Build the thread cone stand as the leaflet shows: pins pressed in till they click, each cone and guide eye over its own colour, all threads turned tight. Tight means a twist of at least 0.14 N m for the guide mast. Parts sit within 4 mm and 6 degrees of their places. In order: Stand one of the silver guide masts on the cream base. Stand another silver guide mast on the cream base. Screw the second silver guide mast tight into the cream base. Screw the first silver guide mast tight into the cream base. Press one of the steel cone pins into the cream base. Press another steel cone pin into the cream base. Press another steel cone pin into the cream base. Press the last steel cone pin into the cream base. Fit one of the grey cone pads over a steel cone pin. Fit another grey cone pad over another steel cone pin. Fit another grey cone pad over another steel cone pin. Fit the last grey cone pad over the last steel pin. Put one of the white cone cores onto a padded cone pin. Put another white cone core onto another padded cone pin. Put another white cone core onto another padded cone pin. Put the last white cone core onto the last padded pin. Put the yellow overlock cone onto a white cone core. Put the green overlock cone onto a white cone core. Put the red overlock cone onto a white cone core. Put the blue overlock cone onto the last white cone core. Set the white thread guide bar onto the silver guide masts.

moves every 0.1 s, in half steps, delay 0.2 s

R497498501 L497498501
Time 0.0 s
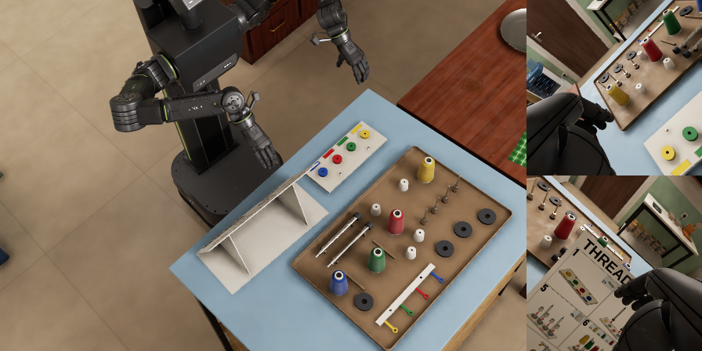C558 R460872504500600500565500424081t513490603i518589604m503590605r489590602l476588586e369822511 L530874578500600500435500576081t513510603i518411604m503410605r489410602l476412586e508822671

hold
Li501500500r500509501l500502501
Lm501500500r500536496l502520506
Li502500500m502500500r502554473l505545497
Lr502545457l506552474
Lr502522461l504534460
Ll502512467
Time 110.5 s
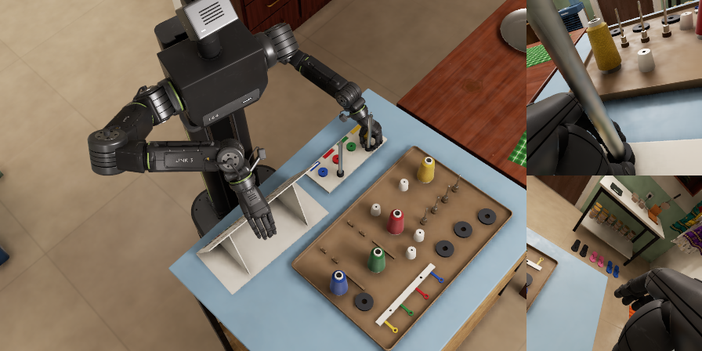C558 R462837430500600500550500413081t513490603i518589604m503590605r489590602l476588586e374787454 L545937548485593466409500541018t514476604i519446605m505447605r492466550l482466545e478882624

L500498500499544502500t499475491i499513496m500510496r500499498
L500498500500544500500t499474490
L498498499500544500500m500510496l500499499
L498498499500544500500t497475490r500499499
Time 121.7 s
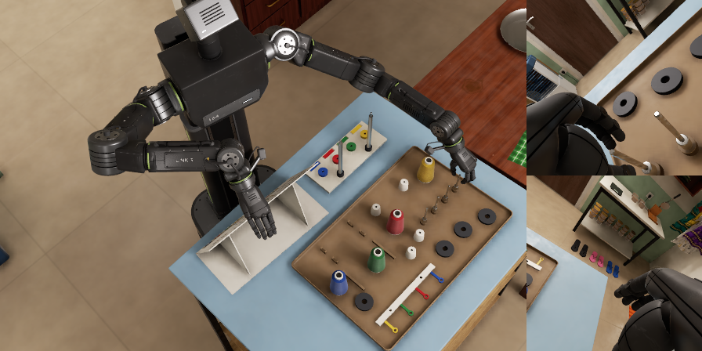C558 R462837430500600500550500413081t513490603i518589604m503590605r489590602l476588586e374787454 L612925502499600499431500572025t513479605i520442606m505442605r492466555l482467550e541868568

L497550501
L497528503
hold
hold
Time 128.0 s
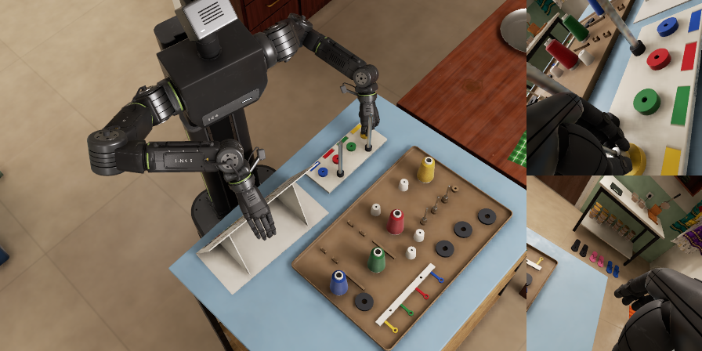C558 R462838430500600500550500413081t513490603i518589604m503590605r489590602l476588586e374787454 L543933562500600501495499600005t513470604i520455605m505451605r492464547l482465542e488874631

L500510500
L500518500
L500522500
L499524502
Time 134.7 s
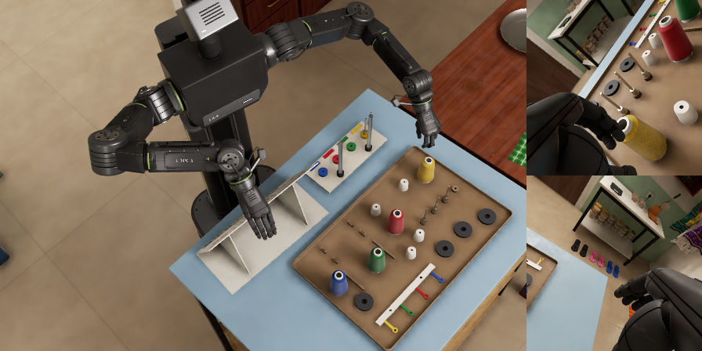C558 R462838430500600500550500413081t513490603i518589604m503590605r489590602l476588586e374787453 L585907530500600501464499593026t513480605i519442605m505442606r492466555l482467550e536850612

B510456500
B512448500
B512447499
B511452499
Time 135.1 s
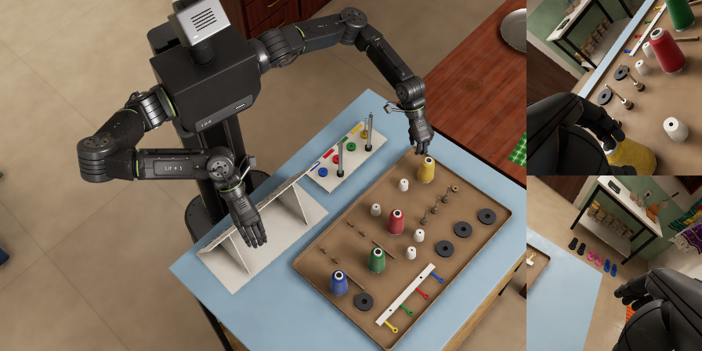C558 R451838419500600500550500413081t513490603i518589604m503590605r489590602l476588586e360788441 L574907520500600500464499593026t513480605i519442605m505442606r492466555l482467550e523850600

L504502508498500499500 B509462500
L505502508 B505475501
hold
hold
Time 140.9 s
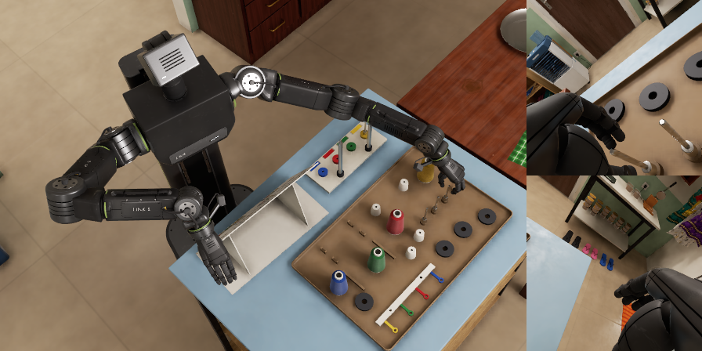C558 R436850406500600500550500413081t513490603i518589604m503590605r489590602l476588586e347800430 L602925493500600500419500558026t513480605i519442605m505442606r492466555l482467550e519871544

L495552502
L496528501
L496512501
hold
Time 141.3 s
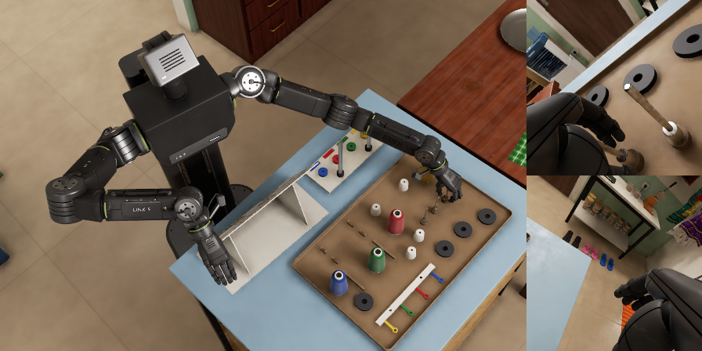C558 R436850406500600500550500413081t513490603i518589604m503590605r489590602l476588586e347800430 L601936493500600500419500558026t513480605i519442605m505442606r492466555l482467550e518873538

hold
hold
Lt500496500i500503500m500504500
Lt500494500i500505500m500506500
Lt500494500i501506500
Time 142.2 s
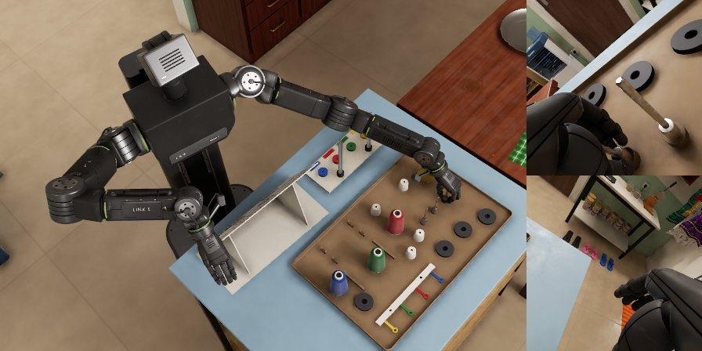C558 R436850406500600500550500413081t513490603i518589604m503590605r489590602l476588586e347800430 L602936493500600500419500558011t513473605i520449606m505450606r492466555l482467550e518873537

Li500506500
Lt500492498i500502499m500505498
Lt501486497i499503499m499507498r500500499l500500499
L495492502t501484496i499503498m499508498r500500497l501500498
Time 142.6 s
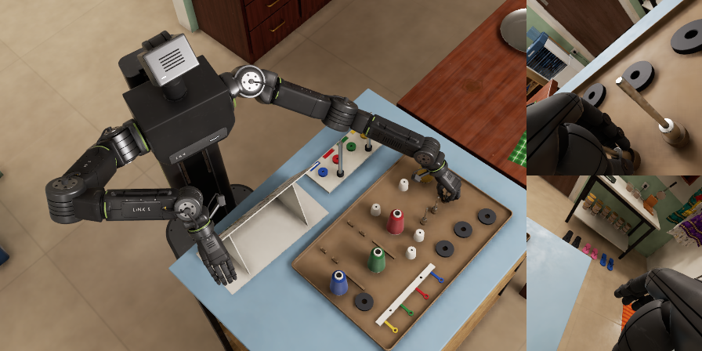C558 R436850406500600500550500413081t513490603i518589604m503590605r489590602l476588586e347800430 L602936493500600500419500558009t513473605i520454606m506450605r492466555l482467550e518873537

L497470503i499504498
L497442503i499505498m500508497l501500498
L496410511m500508496r500500498l500500498
L494388521500502500500t500485495m500509496r500500498l500500498
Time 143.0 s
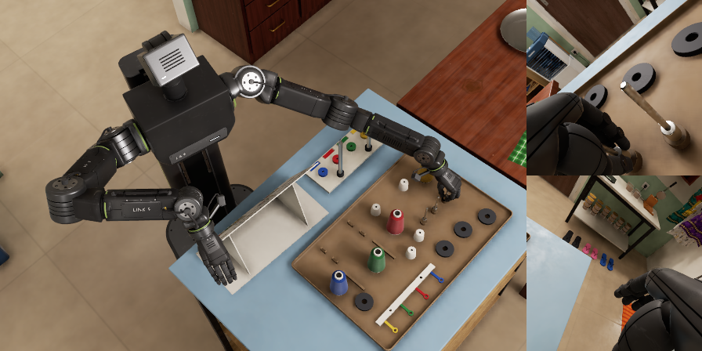C558 R436850406500600500550500413081t513490603i518589604m503590605r489590602l476588586e347800430 L602932493500600500419500558006t513471605i520454605m505451606r492466553l483467548e518873540

L493378538498504499500t501483494i498506498r500500498l500500498
L492378552497506501500t501482493i498506497m500510495r500500498l500500498
L486386567r500500498
L478396577499506502500m499510495r500500498l500499498e506438596
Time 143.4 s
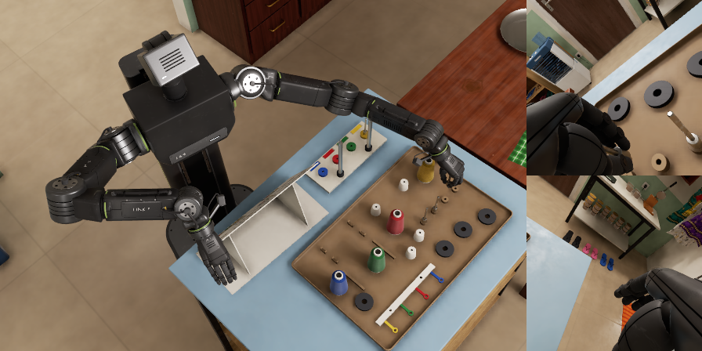C558 R436850406500600500550500413081t513490603i518589604m503590605r489590602l476588586e347800430 L601913498501600500420501559005t513470605i520454605m505451606r492466550l482467545e521868554

L469414574r500499498
L460432564500504500500
L455442554500506500500e494356587
L444450541499508502500e491280554
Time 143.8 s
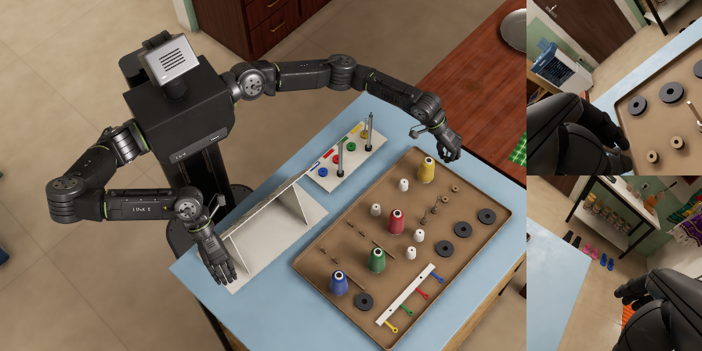C558 R436850406500600500550500413081t513490603i518589604m503590605r489590602l476588586e347800430 L597898510501600500421501561005t513470605i520454605m505451606r492466548l482466544e520857572

L436454541e480274527
L432456547501502504500t500483494r499499499l500499499e464322517
L423456559499502502500
L410454565
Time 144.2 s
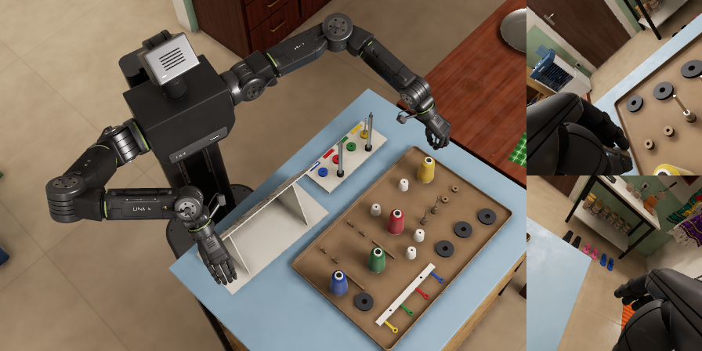C558 R436850406500600500550500413081t513490603i518589604m503590605r489590602l476588586e347800430 L587890517501600500424501565005t513470605i520454605m505451606r492465548l482466543e517822580

L398454569499504502500
L390454568
L387456565501506503500
L384458560501506503500
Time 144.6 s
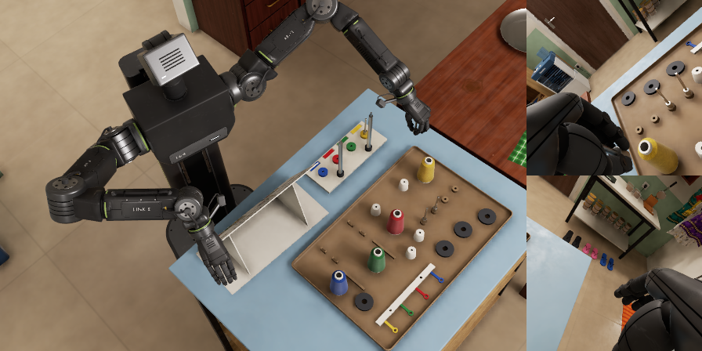C558 R436850406500600500550500413081t513490603i518589604m503590605r489590602l476588586e347800430 L571883528501600500425501566005t513470605i520454605m505451606r491465547l482465543e504803587

L385462558501506503500e401454555
L384466560499506502500e394464557
L384482560499506502500
L383502559499506502500
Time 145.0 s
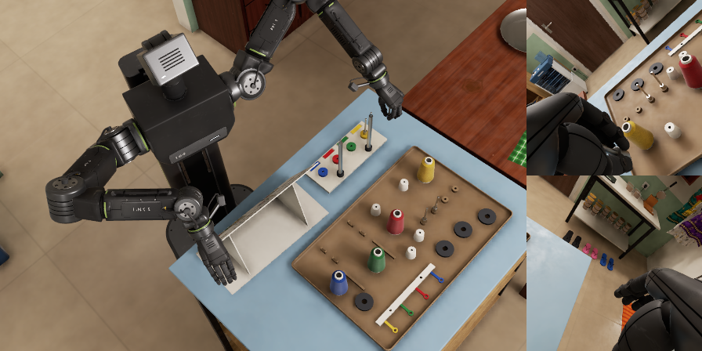C558 R436850406500600500550500413081t513490603i518589604m503590605r489590602l476588586e348800430 L552876538501600500427501569005t513470605i520454605m505451606r491465547l482465543e487793596

L396536551501506503500
L415572541501506503500t499483494i499506498r500499500
L444600526501506503500e554466434
L465618513
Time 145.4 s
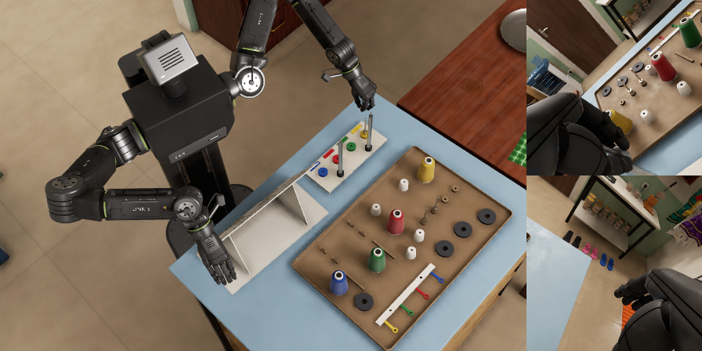C558 R435850406500600500550500413081t513490603i518589604m503590605r489590602l476588586e348800430 L533881547501600500430501571005t513470605i520454605m505451606r491464547l482465543e474790601

L483622506499502502500t499485494i499505498
L491620507t499483494
L495602507i498505498m500511495
L495582507
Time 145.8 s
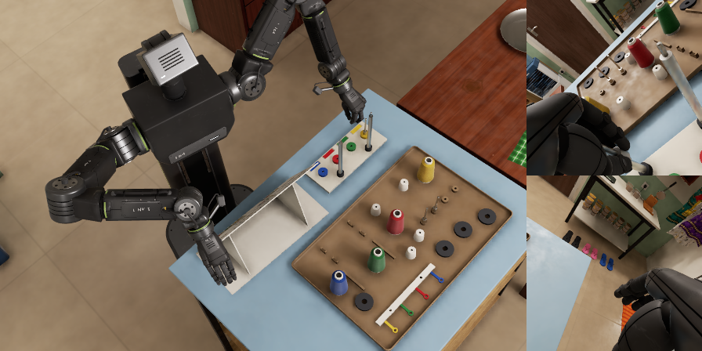C558 R436850405500600500550500413081t513490603i518589604m503590605r489590602l476588586e348800430 L529902548500600500431500573005t512470605i520455605m505451606r491464547l482465543e495789584

L496552505
hold
Lt501483494m500510496
Lt500487496i500503500m500508497
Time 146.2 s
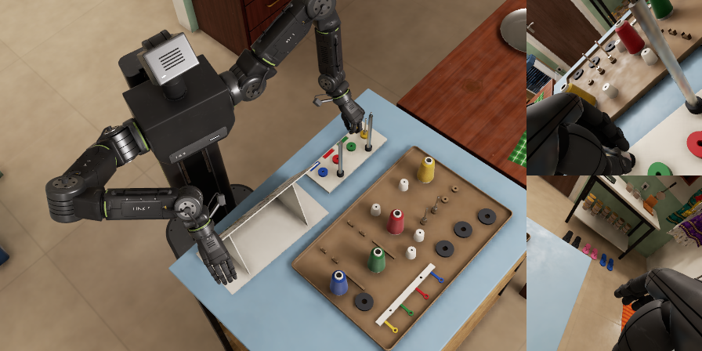C558 R436850406500600500550500413081t513490603i518589604m503590605r489590602l476588586e348800430 L529913549500600500431500572005t512470605i519455605m505451606r491464547l482465543e505798581

hold
L497498501i500503499m499509496
hold
R497502501 L497500501
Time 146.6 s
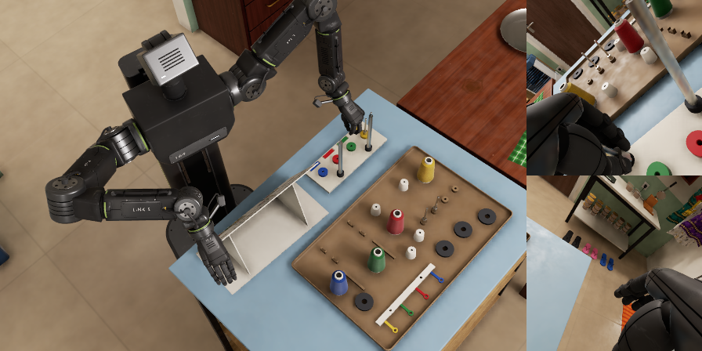C558 R436850406500600500550500413081t513490603i518589604m503590605r489590602l476588586e348800430 L529914549500600500431500572006t511471605i520455605m506450607r491464547l482465543e505798581

R497512501e501514498 L497510501e499514504
R496530501e501532498 L497528501t501486495i499502499e499532504
R496546501e501548498 L498546499e501548503
R497558501e501554498 L498558499e504558499
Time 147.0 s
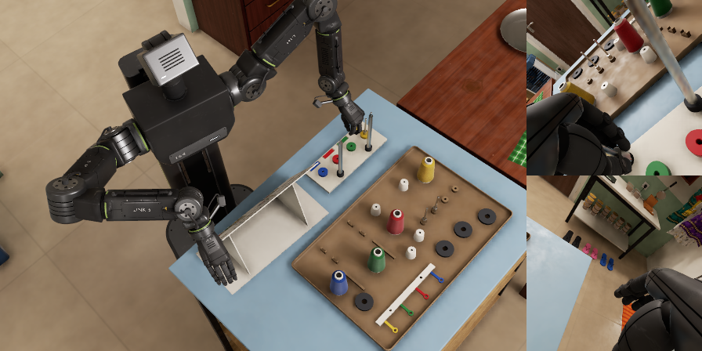C558 R436852406500600500550500413081t513490603i518589604m503590605r489590602l476588586e348802430 L529916549500600500431500572006t511471605i520455605m506450606r491464547l482465543e505800581

R497560501e501556498 L498560499e504560499
R497554501e500554500 L497552501e500554500
R497538501e499548502 L497538501e492540499
Le492522499
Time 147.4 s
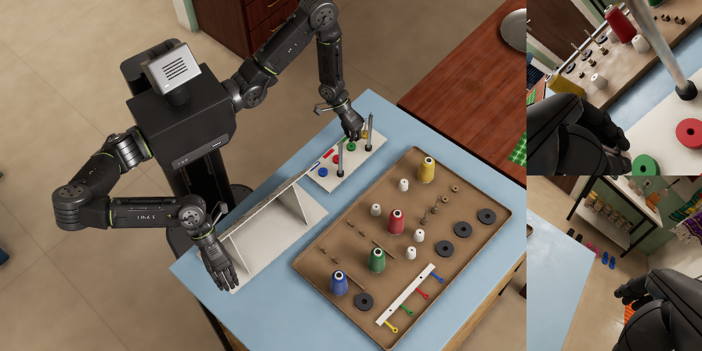C558 R436863406500600500550500413081t513490603i518589604m503590605r489590602l476588586e348811429 L529926549500600500431500572006t512470605i520454605m506450607r491464547l482465543e506810582

hold
Lt502487496m499510495
hold
hold
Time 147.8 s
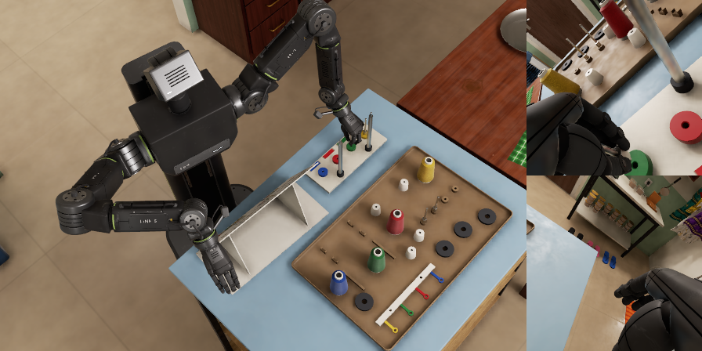C558 R436865406500600500550500413081t513490603i518589604m503590605r489590602l476588586e348815430 L529928549500600500431500572006t512470605i520454605m506450606r491464547l482465543e504813582

L500504500504500499500
L502508501508500501500
L502510501512500502500
L502510501510500502500
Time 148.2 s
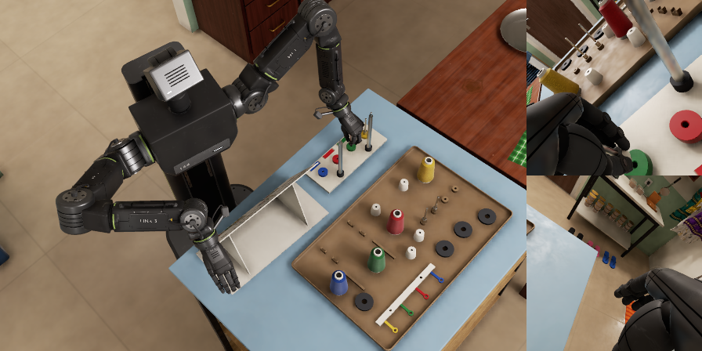C558 R436865406500600500550500413081t513490603i518589604m503590605r489590602l476588586e348815430 L529929549500600502431499572006t513471605i520454605m505451606r491464547l482465543e505813580

L500506500508500501500
L500504500
L498506499
L497510501
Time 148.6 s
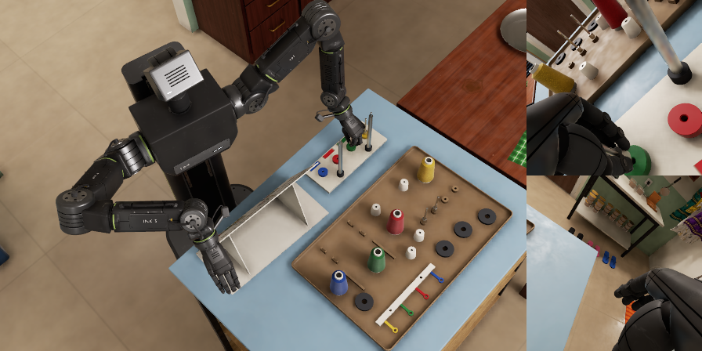C558 R436865406500600500550500413081t513490603i518589604m503590605r489590602l476588586e348815430 L530931549499600507431494572006t513471605i520454605m505451606r491464547l482465543e507813577

L497514501
L499514502
Lt500485495i499504499
Lt500483494
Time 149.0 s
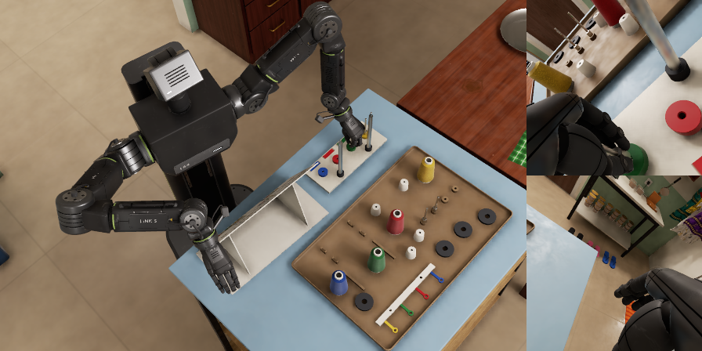C558 R435865406500600500550500413081t513490603i518589604m503590605r489590602l476588586e348815430 L530933549499600507431494572006t513471605i520454605m505451606r491464547l482465543e509815577

Lt500481493i499505498m499510495
hold
Lt500482493
L499504502
L499510502
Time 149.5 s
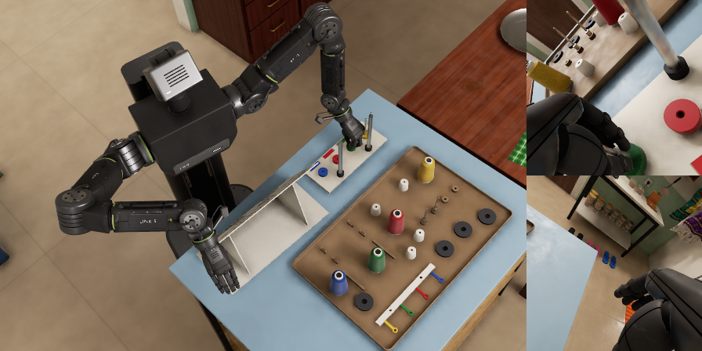C558 R435865406500600500550500413081t513490603i518589604m503590605r489590602l476588586e348815430 L530933549499600507431494572005t513471605i520455605m504452605r491464547l482465543e509816577

L499516502
L500522500
L499524502
hold
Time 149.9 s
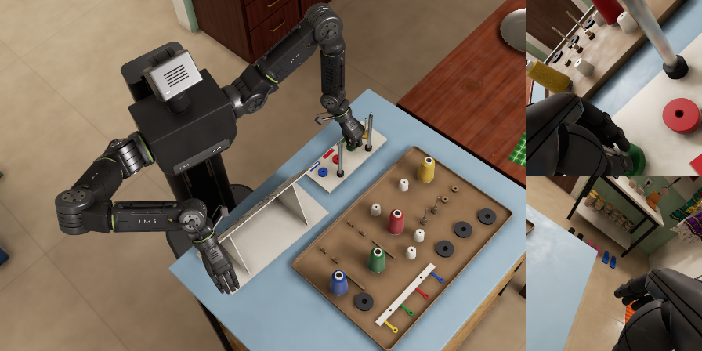C558 R435865406500600500550500413081t513490603i518589604m503590605r489590602l476588586e348815430 L530934549499600507431494572004t513470605i520455604m504452605r491464547l482465543e510817577

Lt501482493i498504498m501508497
L499508502
L499500502
L499496502
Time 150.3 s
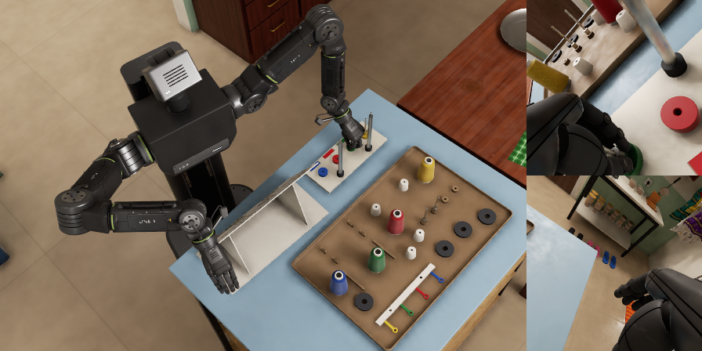C558 R435865406500600500550500413081t513490603i518589604m503590605r489590602l476588586e348815430 L530935549499600507431494572005t513471605i519456604m505452605r491464547l482465543e510817576

R499498502 L499492502
hold
hold
hold
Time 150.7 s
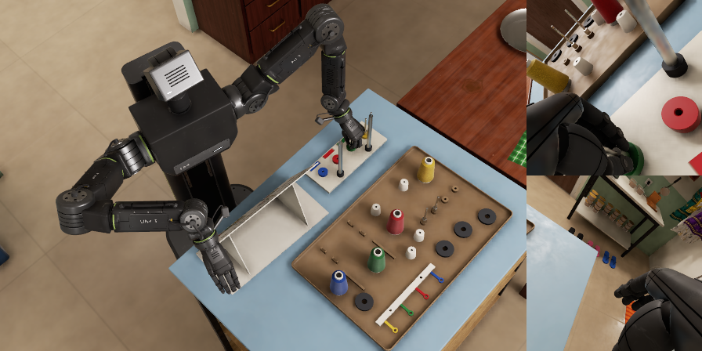C558 R436865406500600500550500413081t513490603i518589604m503590605r489590602l476588586e348815430 L530934549499600507431494572005t514471605i519455604m505451606r491464547l482465543e510817577

L497498501
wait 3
Lt500489497i499504499m499506498
L498496499t500498500i500501500m500501500
L500494500t500501500i500499500m500499500
Lt500501500i500498500m501498500
Lt500501499i500498499m500498499
Lt500502500i500497500m500497500
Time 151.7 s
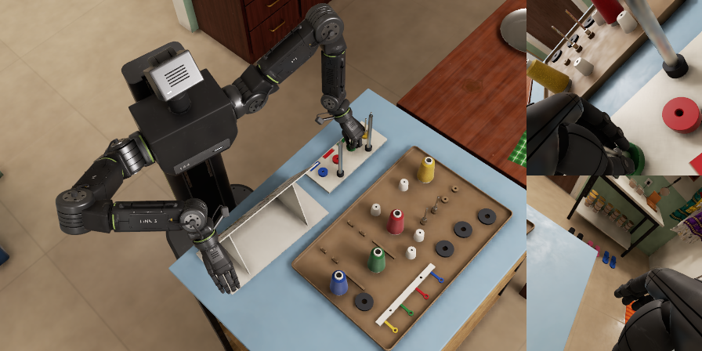C558 R436865406500600500550500413081t513490603i518589604m503590605r489590602l476588586e348815430 L530934549499600507431494572009t514473605i520453605m505450606r491464547l482465543e510816577

Lt499506499i500492500m500493500r500501502l500500501
Lt499508499i500491501m500493500r500502503l500501503
Lt499505499r500502506l500502505
hold
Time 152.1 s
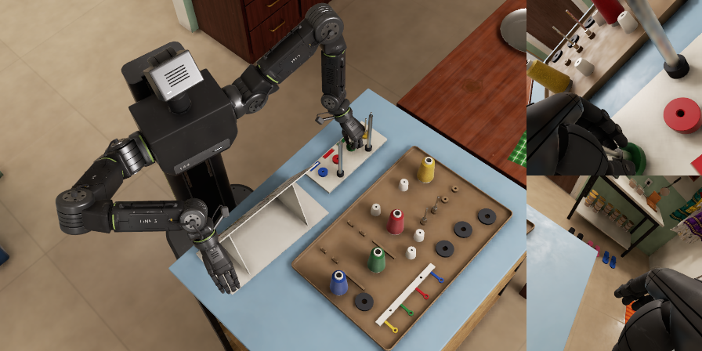C558 R436865406500600500550500413081t513490603i518589604m503590605r489590602l476588586e348815430 L530934549499600507431494572020t513478605i520446605m505444606r491465549l482466544e510816577

Li500498500
Lr500500502l501500501
Lr500500502l501500501
Ll501500501
Ll500500502
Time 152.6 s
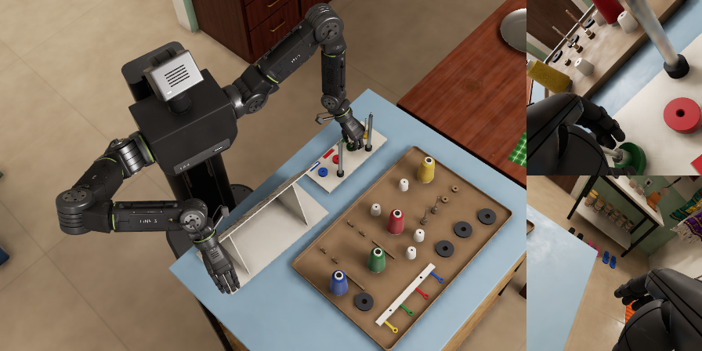C558 R436865406500600500550500413081t513490603i518589604m503590605r489590602l476588586e348815430 L530934549499600507431494572026t513480604i520442605m505442606r491466555l482467548e510816577

Lr500500501
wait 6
R497496501 L499496502
R497488501e500490500 L499488502e499490502
R497474501e500476500 L499472502e499476502
R496456501e500460500 L497456501e500458500
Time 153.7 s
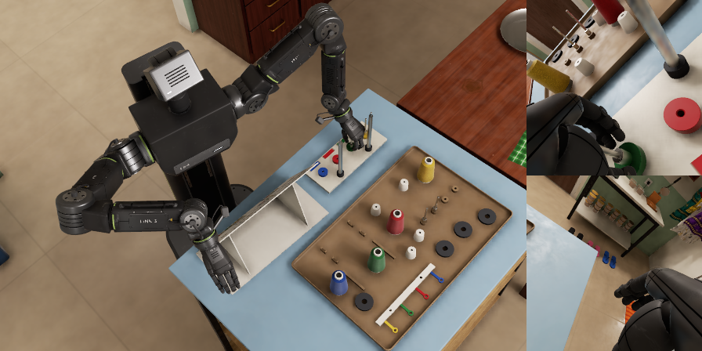C558 R436864406500600500550500413081t513490603i518589604m503590605r489590602l476588586e348815430 L530933549499600507431494572026t513480604i520442605m505442606r491466556l482467550e509816577

R496442501e500450500 L497440501e496444499
R496436501e502444501 L498436499e494438498
R497440501e502446501 L498440499e496442499
R497446501e502448501 L498446499e500448500
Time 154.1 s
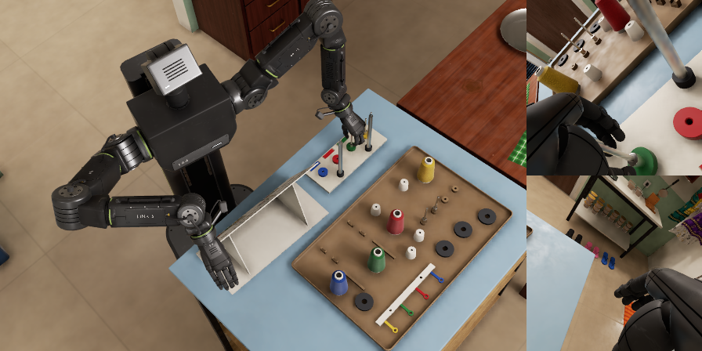C558 R435856406500600500550500413081t513490603i518589604m503590605r489590602l476588586e347807430 L530924550499600507431494572026t513480604i520442605m505442606r491466556l482467550e509807577

R497446501e503450499 L497446501e500448500
R497448501e501448498 L497448501e502450501
R497446501e501448498 L497444501e500446500
R497446501e502446501 L497444501e501448498
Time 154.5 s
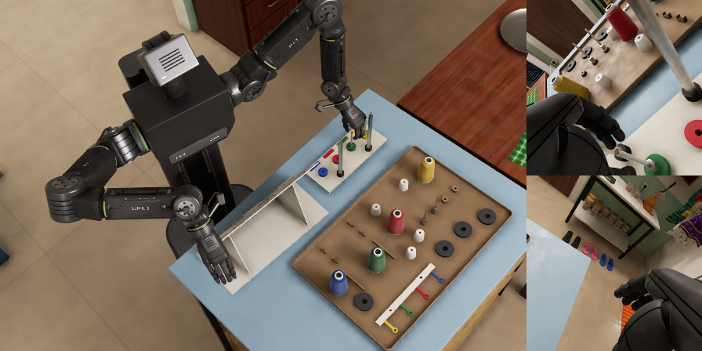C558 R436846406500600500550500413081t513490603i518589604m503590605r489590602l476588586e347797430 L530915549499600507431494572026t513480604i520442605m505442606r491466556l482467550e508797577

R497448501e502448501 L497446501e501448498
R496454501e501450498 L497452501e504454499
R496464501e501456496 L497464501e509466499
hold
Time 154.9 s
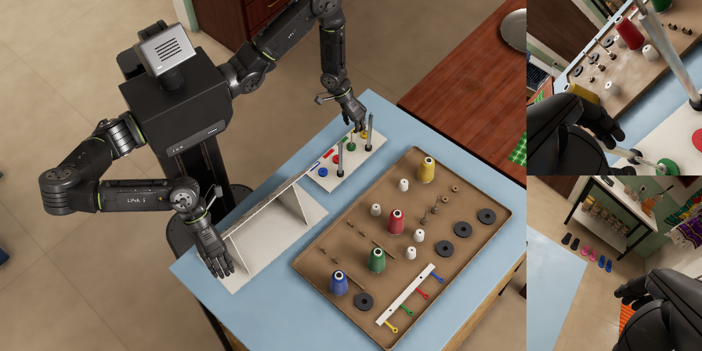C558 R436837406500600500550500413081t513490603i518589604m503590605r489590602l476588586e348788430 L530906549499600507431494572026t513480604i520442605m505442606r491466556l482467550e508788577

R497492501
hold
hold
hold
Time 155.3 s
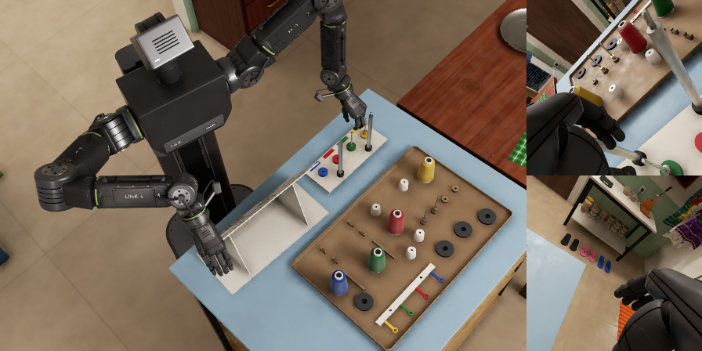C558 R436835406500600500550500413081t513490603i518589604m503590605r489590602l476588586e347785430 L530904549499600507431494572026t513480604i520442605m505442606r491466556l482467550e510786577

L498496499
L497502490497504503500
L494512464490510509500
L491524424484520520500e517544517
L492532387480530527500e527568520
L500534360481536529500e532594522
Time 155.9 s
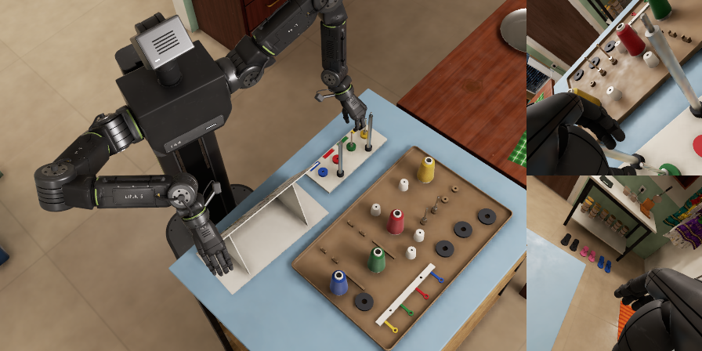C558 R435835406500600500550500413081t513490603i518589604m503590605r489590602l476588586e347785430 L530905546496600504434494575026t513480604i520442605m505442606r491466556l482467550e511789578

L520530346487536523500e534620523
L551520342498528512500e531636514
L592504346506508496500e528646500
L634484361511482481500
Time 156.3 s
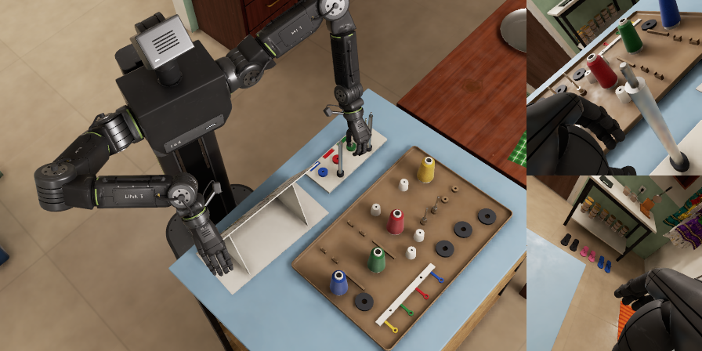C558 R436835406500600500550500413081t513490603i518589604m503590605r489590602l476588586e347785430 L531911521479598498452492588026t513480604i520442605m505442606r491466556l482467550e516808582

L665462388513452471500
L676448420512430468500
L666442452507416470500e503618446
L638448482502414477500e499598444
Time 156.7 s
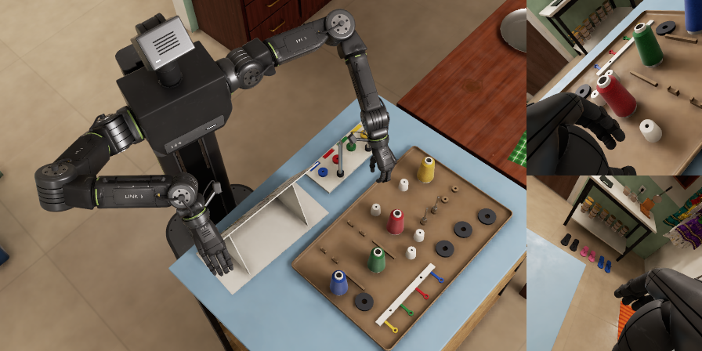C558 R436835406500600500550500413081t513490603i518589604m503590605r489590602l476588586e347785430 L554909498487599503442490581026t513480604i520442605m505441606r491466556l482467550e520834577

L603460504500424483500e496574452
L564476511500444489500e496550464
L533486508
L511494504499486496500
